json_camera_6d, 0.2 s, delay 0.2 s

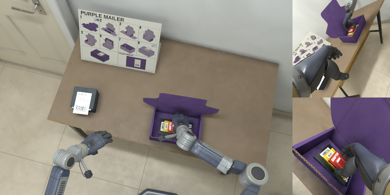R 146 145 1471, 1 34 94, -9 -94 34, 48, tips 15 14 124, 21 79 125, 4 75 125, -13 72 122, -28 73 109. L -198 222 1345, 12 23 97, -75 66 -6, 69, tips 15 -5 125, 21 -88 125, 4 -88 125, -12 -89 122, -28 -91 109. Base. Camera 2279, -1 -32 -95
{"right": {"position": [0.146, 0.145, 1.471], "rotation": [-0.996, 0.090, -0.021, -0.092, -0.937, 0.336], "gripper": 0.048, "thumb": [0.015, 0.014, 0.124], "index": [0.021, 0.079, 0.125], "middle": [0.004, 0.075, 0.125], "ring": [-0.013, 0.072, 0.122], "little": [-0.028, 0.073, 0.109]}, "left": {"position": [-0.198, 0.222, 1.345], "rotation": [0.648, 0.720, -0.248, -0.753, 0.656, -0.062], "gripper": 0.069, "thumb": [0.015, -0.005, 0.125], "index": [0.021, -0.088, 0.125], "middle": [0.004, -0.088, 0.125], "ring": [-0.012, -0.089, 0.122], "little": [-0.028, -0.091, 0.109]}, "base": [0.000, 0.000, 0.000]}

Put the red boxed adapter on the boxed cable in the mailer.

{"right": {"position": [0.146, 0.145, 1.471], "rotation": [-0.996, 0.090, -0.020, -0.092, -0.937, 0.336], "gripper": 0.060, "thumb": [0.015, 0.005, 0.124], "index": [0.021, 0.089, 0.125], "middle": [0.004, 0.085, 0.125], "ring": [-0.013, 0.083, 0.122], "little": [-0.027, 0.084, 0.109]}, "left": {"position": [-0.197, 0.222, 1.345], "rotation": [0.648, 0.720, -0.247, -0.753, 0.656, -0.062], "gripper": 0.069, "thumb": [0.015, -0.005, 0.125], "index": [0.021, -0.088, 0.125], "middle": [0.004, -0.089, 0.125], "ring": [-0.012, -0.089, 0.122], "little": [-0.028, -0.092, 0.108]}, "base": [0.000, 0.000, 0.000]}
